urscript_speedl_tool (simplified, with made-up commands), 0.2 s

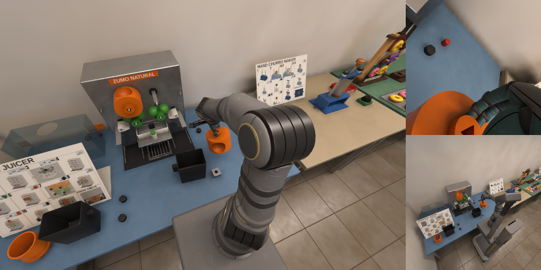R 64 552 477, 27 95 -18, 10 15 98, 33, tips 14 17 104, 19 62 105, 4 62 105. Base. Camera 784, 0 77 64, 100 0 0

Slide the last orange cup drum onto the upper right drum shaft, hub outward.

speedl(in_tool([0.042, -0.107, -0.056, -0.19, -0.45, -0.96]), a=5)
rq_move(198)
set_thumb([0.000, 0.000, 0.000])
set_index([0.000, 0.000, 0.000])
set_middle([0.000, 0.000, 0.000])
set_base([0.000, 0.000, 0.00])
